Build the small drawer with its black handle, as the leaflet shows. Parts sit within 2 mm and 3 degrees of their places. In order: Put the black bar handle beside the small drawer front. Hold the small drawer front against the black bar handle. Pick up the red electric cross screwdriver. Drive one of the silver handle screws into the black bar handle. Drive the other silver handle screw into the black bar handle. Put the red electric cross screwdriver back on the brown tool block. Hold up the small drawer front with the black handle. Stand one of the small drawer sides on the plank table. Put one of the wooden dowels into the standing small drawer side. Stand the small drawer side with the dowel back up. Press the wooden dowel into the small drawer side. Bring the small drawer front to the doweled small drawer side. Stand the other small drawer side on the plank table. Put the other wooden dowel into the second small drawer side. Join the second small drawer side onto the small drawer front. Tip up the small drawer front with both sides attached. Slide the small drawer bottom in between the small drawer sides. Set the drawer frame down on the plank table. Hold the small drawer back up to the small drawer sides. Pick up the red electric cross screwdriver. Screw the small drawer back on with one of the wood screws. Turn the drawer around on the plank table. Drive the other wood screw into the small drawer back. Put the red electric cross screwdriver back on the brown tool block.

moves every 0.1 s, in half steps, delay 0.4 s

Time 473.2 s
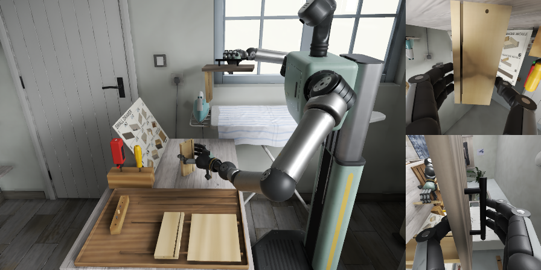C525 R532565613469502405498400499047t500465645i523530646m500530646r477530646e640572664 L479650530429501570430499429076t500550645i523455647m500455647r477455647e551616416

hold
hold
hold
hold
hold
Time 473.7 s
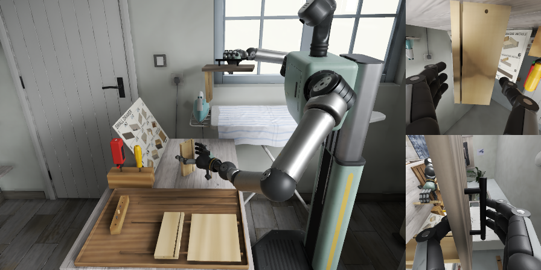C525 R532565613469502405498400499047t500465645i523530646m500530646r477530646e640572664 L479650530429501570430499429101t500560645i523441647m500442647r477442647e551616416

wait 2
L510498489
L521498480
L531494470
L536486462
L535468465
L531452470
L522446478
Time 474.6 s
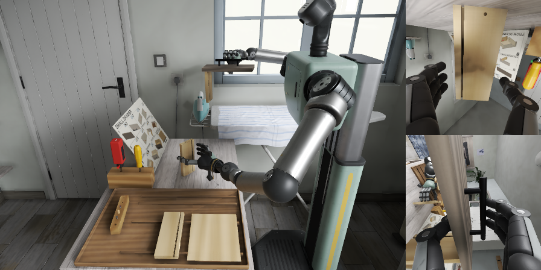C525 R532565613469501405498400499047t500465645i523530646m500530646r477530646e640572664 L482650528429501570430499429101t500561645i523441647m500442647r477442647e553615414

L512452486
L508472493
Le495492499
hold
L502498499
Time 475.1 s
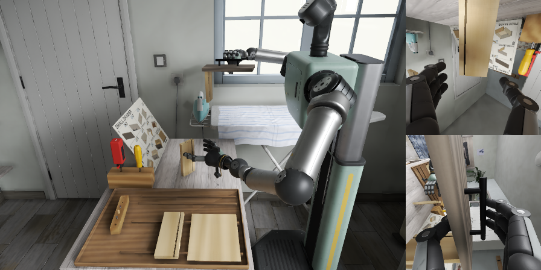C525 R532565613469501405498400499047t500465645i523530646m500530646r477530646e640572664 L489639520429501570430499429101t500561645i523441647m500442647r477442647e559608403

hold
hold
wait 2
Rt500538485
hold
hold
